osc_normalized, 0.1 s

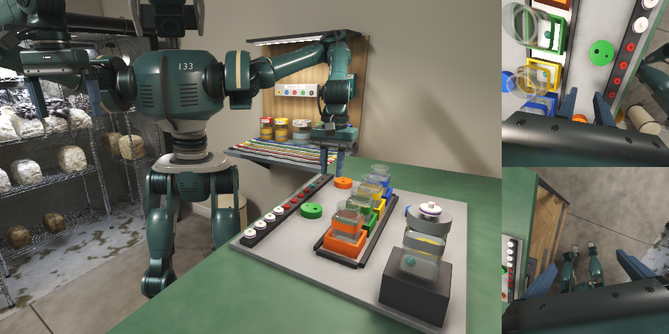R 398 -124 316, 0 0 -100, 0 -100 0, 110. L 251 470 117, 1 0 -100, -55 -83 -1, 31. Base. Camera 973 294 390, -94 -6 -34, -5 100 -3

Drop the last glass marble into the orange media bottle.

[0.000, 0.000, 0.000, 0.000, 0.000, 0.000, -1.00, -0.127, -0.041, -0.064, 0.000, 0.000, 0.000, 0.44, 0.000, 0.000, 0.000]
